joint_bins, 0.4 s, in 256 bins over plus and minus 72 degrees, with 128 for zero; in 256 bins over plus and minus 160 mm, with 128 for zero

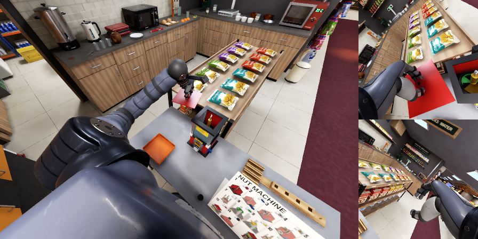R joints 95 107 -86 126 106 -28 -12, 460 -370 560, 51 24 -82, 75 34 57, 37, tips 15 20 124, 23 73 125, 6 73 126, -10 40 66, -21 39 60. L joints 27 43 -11 118 30 -101 40, 523 338 393, 0 0 -100, -95 -31 0, 19, tips 15 -27 124, 24 -61 125, 6 -62 125, -10 -43 56, -22 -41 51. Torso joints 879. Base. Head 40 52. Camera 108 49 823, 47 40 -79, 65 -76 0

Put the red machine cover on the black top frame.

128 128 128 128 128 128 128 100 128 128 128 128 128 128 128 128 128 128 128 128 128 128 128 143 112 108 128 126 125 122 13 129 128 128 128 128 128 128 128 128 128 128 128 128 128 128 128 128 128 128 128 128
